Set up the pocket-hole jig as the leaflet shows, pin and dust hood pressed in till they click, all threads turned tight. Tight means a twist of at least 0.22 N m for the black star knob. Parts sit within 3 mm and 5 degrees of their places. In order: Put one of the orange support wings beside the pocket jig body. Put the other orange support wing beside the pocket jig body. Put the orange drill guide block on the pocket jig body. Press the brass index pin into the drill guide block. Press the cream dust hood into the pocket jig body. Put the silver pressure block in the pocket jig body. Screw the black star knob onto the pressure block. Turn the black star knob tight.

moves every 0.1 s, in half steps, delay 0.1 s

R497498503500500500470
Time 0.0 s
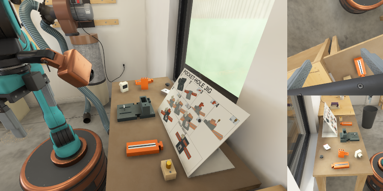C530 R429554321500600500501500600110

R505504506
R519518513
R541540522500498494500
R566564535499498490500
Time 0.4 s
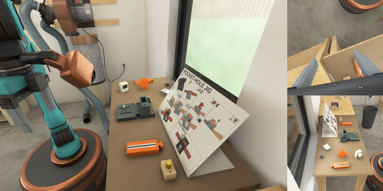C530 R431556322500600500501500600080

R587582544500496482500
R599592552499496477500
R606598553500494473500
R609600554500494473500
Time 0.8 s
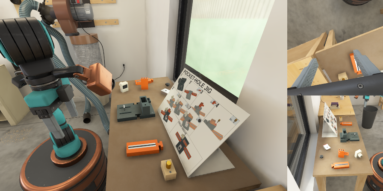C530 R445569328510600500499500600080

R609600554502494472500
R609600554502494472500
R609600554502494472500
R610600555500494470500
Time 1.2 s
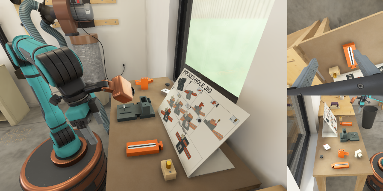C530 R462585336523597501495500600080

R610600555500494470500
R608600556502494472500
R606598553502494472500
R603598550502496475500
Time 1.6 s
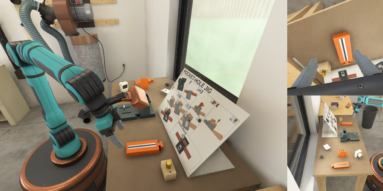C530 R479601344536593503492500600080

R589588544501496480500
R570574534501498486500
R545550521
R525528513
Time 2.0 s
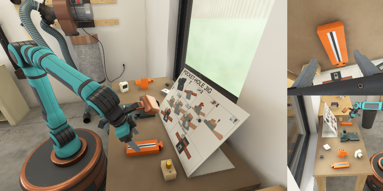C530 R491613350544590504491500600080

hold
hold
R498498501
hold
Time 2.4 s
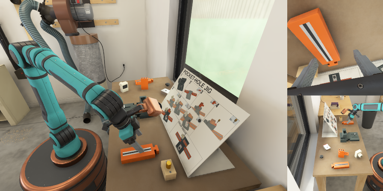C530 R492615351545589504491500600080

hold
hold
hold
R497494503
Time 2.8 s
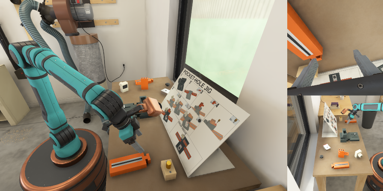C530 R492615351545589504491500600080

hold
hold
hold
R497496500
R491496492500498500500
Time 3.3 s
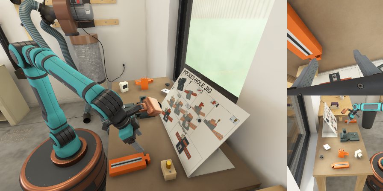C530 R492615351545589504491500600080

R479494479500496500500
R460492458500490500500
R444490437500484500500
R433492421500480500500
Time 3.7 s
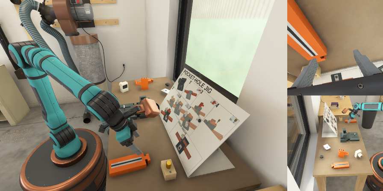C530 R488614345545589506487500599080

R430496415500478500500
R442502428
R461508447498490501500
R478508472
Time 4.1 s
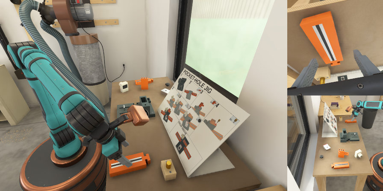C530 R479614335544589510478500598080

R488504486498498501500
R495500497
hold
hold
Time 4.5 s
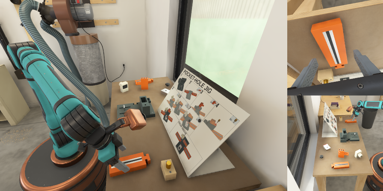C530 R478615332544589510477500597080

R504506502
R508518503
R517534507
R522544507
R521542508
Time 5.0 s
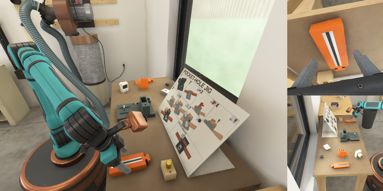C530 R480619332544589510477500597080

R517534507
R508520503
hold
hold
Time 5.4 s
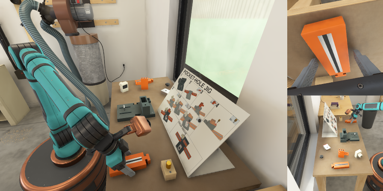C530 R482624333544589510477500597080

hold
hold
R498498501500500500460
R500498503500500500460
R500498503500500500460
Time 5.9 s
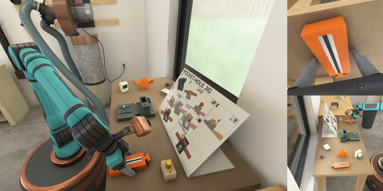C530 R482624333544589510477500597056

R498496501500500500490
R498488501500500500490
R498474501500500500490
R497458503
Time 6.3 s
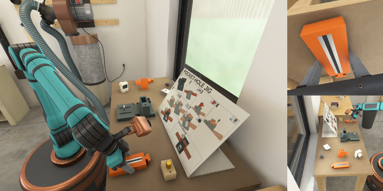C530 R482623333543589510477500597055

R497448503
R497452503
hold
hold
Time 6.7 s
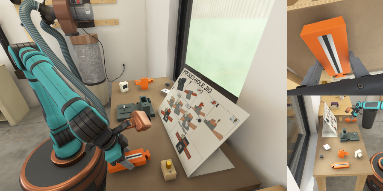C530 R482616333543589510477500597055

hold
hold
R502494517500496500500
R503494534500492500500
R507494550500480500500
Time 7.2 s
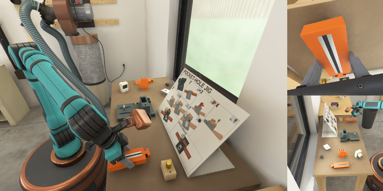C530 R482616334543589511475500597055

R508494560500470500500
R507494563500458500500
R507492563502454499500
R506492561502450499500
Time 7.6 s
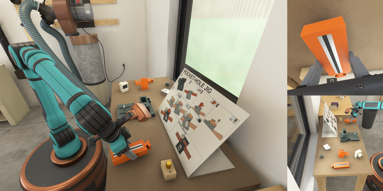C530 R484616342541590517461500592055

R506492561502450499500
R505494563500448500500
R503494561500448500500
R505494560500448500500
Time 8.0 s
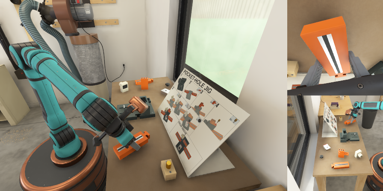C530 R485615352534589528435501576055

R505494560501450502500
R505494560501450502500
R503492558501450502500
R503492558500448500500
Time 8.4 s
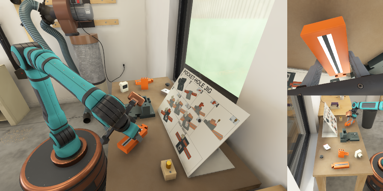C530 R486615361525590537417500556055

R503492558502448499500
R503494558502448499500
R503494558500450500500
R505494557500450500500
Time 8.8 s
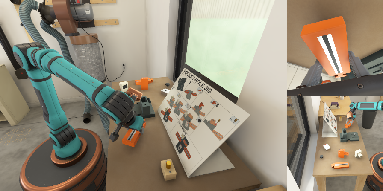C530 R487614370515589542405501532055

R503496558500450500500
R504496555501450502500
R504496555501450502500
R505498557500452500500
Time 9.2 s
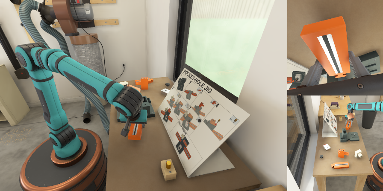C530 R487614378503589545400500506055

R506500558500454500500
R508506554500466500500
R508510546500478500500
R506508532
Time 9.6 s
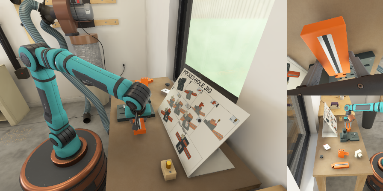C530 R489615386494590544401500485055

R503504519
hold
hold
hold
R501500502
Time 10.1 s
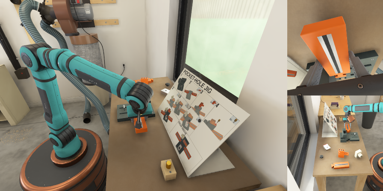C530 R489616388493589544401501483055

R503504503
R503510503
R503512503
R500514503
R498512501
